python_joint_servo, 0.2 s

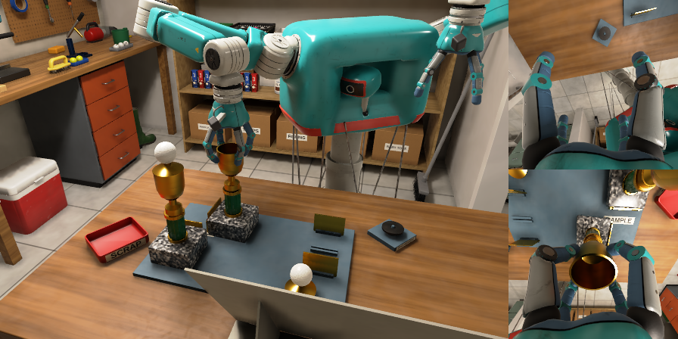R joints 63 114 -62 126 107 -80 -165, 306 -463 210, 1 -2 -100, -97 -24 0, 54, tips 0 -34 122, 34 0 122, 0 33 122, -33 0 122. L joints 115 26 -73 75 -65 98 -14, 419 -19 348, 0 0 -100, 0 -100 0, 126, tips 0 73 123, 73 0 123, 0 -73 123, -73 0 123. Torso joints 477. Camera 1047 -614 586, -84 23 -48, 28 96 -2
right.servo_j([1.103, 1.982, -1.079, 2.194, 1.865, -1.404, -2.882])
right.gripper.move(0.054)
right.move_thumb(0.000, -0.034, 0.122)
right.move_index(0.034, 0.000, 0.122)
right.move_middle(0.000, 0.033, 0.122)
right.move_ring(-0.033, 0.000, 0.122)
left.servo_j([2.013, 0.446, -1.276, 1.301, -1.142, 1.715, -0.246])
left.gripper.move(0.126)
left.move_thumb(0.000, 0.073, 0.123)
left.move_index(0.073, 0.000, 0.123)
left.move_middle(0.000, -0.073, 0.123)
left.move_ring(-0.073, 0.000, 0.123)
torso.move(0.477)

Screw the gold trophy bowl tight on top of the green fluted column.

right.servo_j([1.087, 1.982, -1.059, 2.193, 1.870, -1.405, -2.466])
right.gripper.move(0.039)
right.move_thumb(0.000, -0.020, 0.118)
right.move_index(0.013, 0.000, 0.116)
right.move_middle(0.000, 0.013, 0.116)
right.move_ring(-0.013, 0.000, 0.116)
left.servo_j([2.012, 0.447, -1.275, 1.303, -1.142, 1.714, -0.246])
